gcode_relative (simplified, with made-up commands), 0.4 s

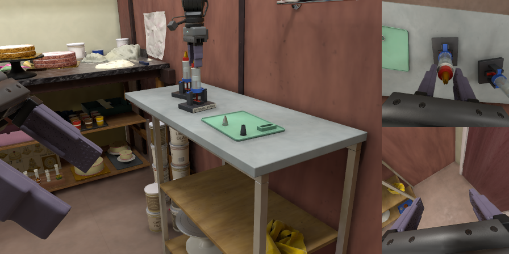R 168 -394 203, 72 -12 -68, -15 -99 2, 94. L 466 482 168, 0 0 -100, -21 98 0, 35. Base. Camera 227 -653 330, 17 93 -33, 98 -20 -4

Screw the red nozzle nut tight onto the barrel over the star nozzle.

T2 G91 G1 X-0.4 Y0.1 Z-0.4 A0.0 B-0.1 C40.9 S35.3
